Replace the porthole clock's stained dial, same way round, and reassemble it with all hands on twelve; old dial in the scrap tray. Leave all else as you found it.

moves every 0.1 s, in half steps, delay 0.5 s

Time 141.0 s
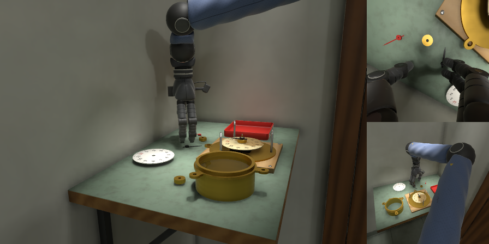C513 R498558466500600500518500402061t500457671i515540671m485540671e600447426

R561488447500396500500t500505500i500489500m500489500e554444473
R561496445500396498500t500507500i500495500m500495500e550446470
R562496443498396498500t500512500i500495500m500496500e548450470
R564496444498396500500t500511500e552452470
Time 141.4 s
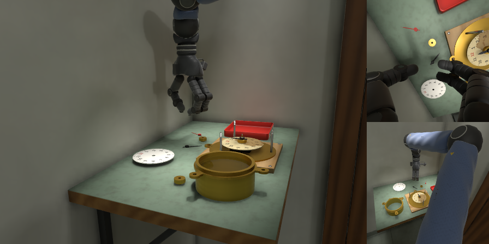C513 R504542461500600500576500435036t500468658i515526660m485526660e606429418

R566498444498396500500t500500499i500496499m500496499
R568502442498396500500t500501500i500499500m500499500
R568512440498400500500t500501499i500498499m500499499
R557528449500414500500t500507497i500496498m500496498e553506511
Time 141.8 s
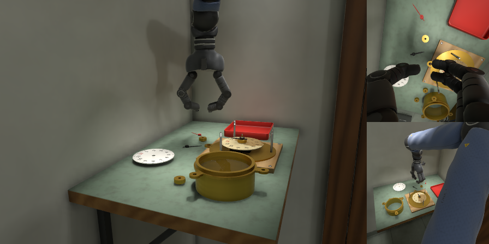C513 R517541450500600501600500504019t500476659i515517660m485517660e618417412

R543540463500432500500t500502500i500500499m500499500e549544544
R522540483498460498500t500504499i500498499m500497499e526548546
R507528493498482498500t500500502i500503502m500502502
R497512494m500502501
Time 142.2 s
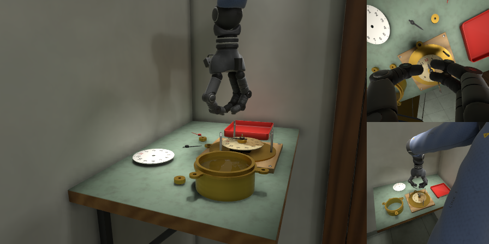C513 R531542438500600500570500571012t500480659i515514660m485515660e630408404

R497502494500498500500
Ri500501500
Rm500501500
hold
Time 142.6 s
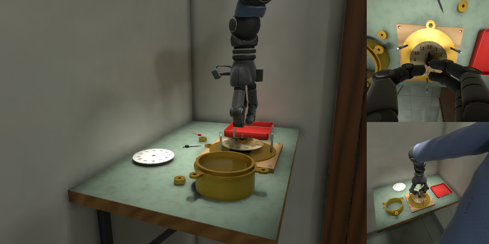C513 R537550434500600500542500591006t500484657i515513659m485512659e636414411

hold
R498496498
hold
hold
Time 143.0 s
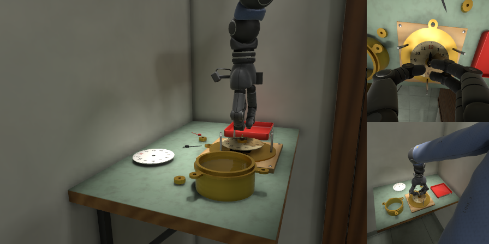C513 R537551433500600500542500591009t500484659i515515660m485515660e636414411

hold
R498502498500502500500
R498506500
R498512500502502500500
R500518498
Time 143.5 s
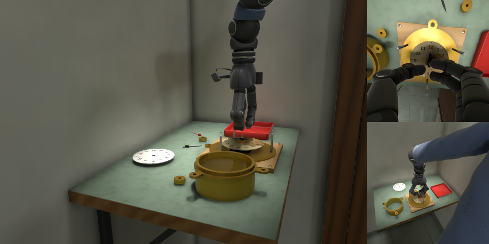C513 R537551433500600500542500591009t500484659i515515660m485515660e636414411

R501522496
R498520498
R498518498
R498516498
R500510498
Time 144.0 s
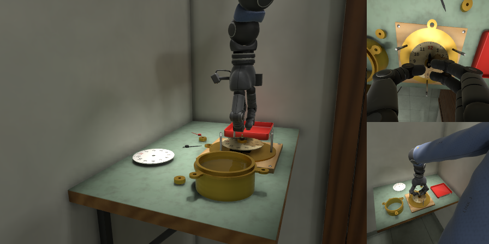C513 R537553433500600500543500590009t500484659i515515660m485515660e635416412

R500506498
R498502498
hold
Rt500504500i500496500m500496500
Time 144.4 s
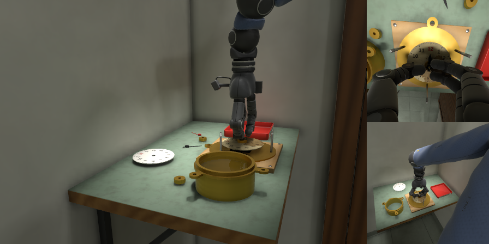C513 R537558433500600500543500590009t500484659i515515660m485515660e634418414

Rt500505500i500495500m500495500
Rt500499500
Rt500501499i500499499m500499499
Ri500498499m500499499
R499496496t500503499m500498499
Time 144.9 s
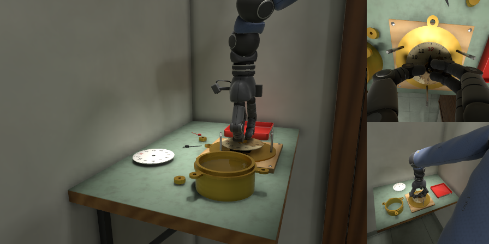C513 R537559433500600500543500590009t500484658i515515660m485515660e634419415

R499490496
R499486496i500497499
R498482498m500497498
R498480498t500502500
R500476498
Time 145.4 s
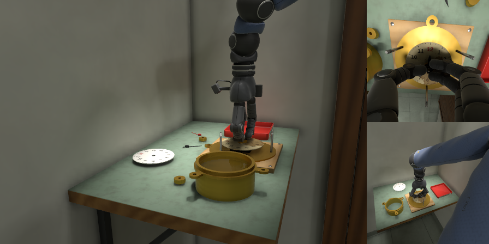C513 R537559434500600500543500590004t500486658i515512660m485512659e634419415

R500482498t500503499m500497499
R498486498
R498484498
R498482498
